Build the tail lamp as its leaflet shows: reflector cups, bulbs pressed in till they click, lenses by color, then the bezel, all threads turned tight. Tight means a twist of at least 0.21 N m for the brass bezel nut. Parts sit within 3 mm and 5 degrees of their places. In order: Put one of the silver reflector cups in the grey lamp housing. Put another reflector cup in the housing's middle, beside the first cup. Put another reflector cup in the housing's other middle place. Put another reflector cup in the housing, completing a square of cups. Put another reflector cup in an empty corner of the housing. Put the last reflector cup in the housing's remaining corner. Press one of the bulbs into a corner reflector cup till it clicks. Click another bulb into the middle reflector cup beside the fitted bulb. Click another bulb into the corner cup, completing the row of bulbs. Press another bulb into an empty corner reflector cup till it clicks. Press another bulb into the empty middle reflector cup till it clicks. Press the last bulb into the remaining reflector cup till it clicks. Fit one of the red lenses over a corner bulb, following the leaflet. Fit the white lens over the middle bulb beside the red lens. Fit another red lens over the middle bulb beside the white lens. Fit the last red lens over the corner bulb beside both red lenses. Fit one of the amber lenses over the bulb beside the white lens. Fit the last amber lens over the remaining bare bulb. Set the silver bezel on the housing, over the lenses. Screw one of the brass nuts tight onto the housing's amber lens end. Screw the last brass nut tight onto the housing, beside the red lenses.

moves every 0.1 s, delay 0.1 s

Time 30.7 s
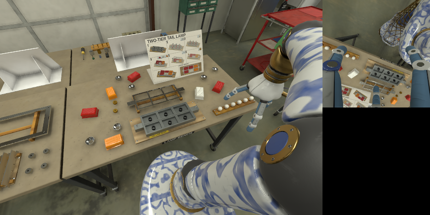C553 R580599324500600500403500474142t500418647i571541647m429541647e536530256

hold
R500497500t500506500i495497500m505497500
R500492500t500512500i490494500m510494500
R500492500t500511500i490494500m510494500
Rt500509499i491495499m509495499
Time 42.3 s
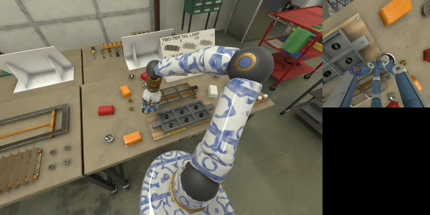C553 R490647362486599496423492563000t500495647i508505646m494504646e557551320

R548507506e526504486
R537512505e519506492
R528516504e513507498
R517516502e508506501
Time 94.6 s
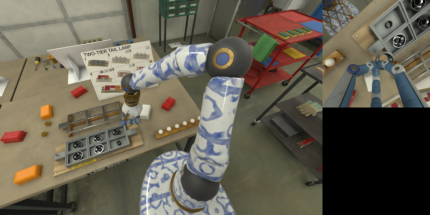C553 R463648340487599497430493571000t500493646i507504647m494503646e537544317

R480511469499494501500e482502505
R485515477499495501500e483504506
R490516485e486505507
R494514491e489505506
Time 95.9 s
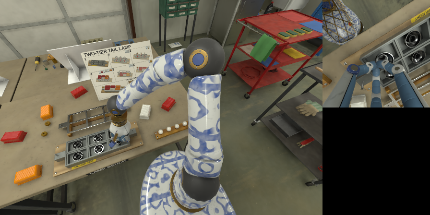C553 R452659324485599494423492563000t500493646i507504647m494503646e525546321

R500509500
R500508501t500506497i488494493m510497495
R500504500t500502499i496498498m503499498
R500500500t500499500i501500500m499500500
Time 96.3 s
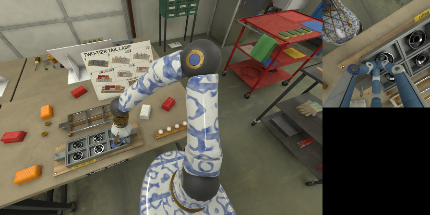C553 R452663324484598493423491563000t500493646i507504647m494504646e524548323

Rt500499500i501500500
Rt500498500i501501500m499501500
Rt500498499i501501499m498501499
Rt500495500i504502499m496503500
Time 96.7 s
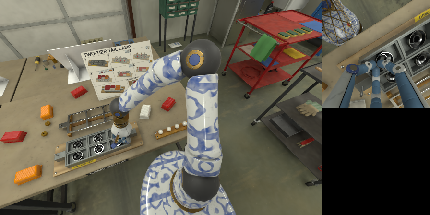C553 R452662324484598493423491563004t500491646i510505648m492504646e524548323

hold
Ri502501500
Rm498501500
hold
R500499500
R500498500
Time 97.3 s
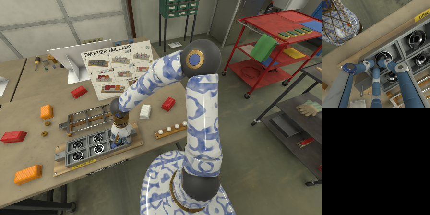C553 R452662324484598493423491563012t500486646i513507647m488507646e524548323

R500497500
R500496500
hold
hold
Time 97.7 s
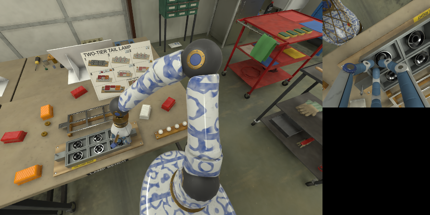C553 R452661324484598494423491563013t500486646i513507647m487507646e525548323

hold
R502482500t500494501i505503500m495503501
R508466502500500499500t500488501i510506500m490506501
R530466506501500497500t500489500m491505500e534485477
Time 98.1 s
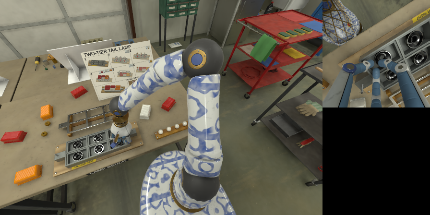C553 R452659324484598494423491563015t500485646i513507647m487508646e527546321

R551477512502500495500e541486474
R564488515502500493500e541488472
R565496514502499492500e534491473
R561501513502499492500e528494476
